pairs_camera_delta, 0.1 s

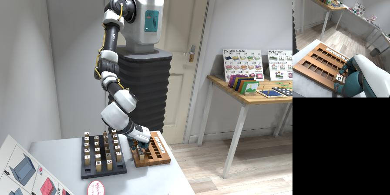R -30 204 867, -7 82 57, 97 -8 25, 16, tips 15 25 124, 15 68 125, 7 44 70, -10 40 63, -21 39 58. Base. Camera 578, 7 -91 -41

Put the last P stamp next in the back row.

position x=-2 y=-16 z=-8 rotation rx=-0.2 ry=+0.0 rz=+0.0 grip=-2 thumb thumb_x=+0 thumb_y=+2 thumb_z=+0 index index_x=+0 index_y=-2 index_z=+0 middle middle_x=-1 middle_y=+0 middle_z=+4 ring ring_x=+0 ring_y=+0 ring_z=+2 little little_x=+0 little_y=+0 little_z=+0 | base forward=+0 left=+0 turn_left=+0.0
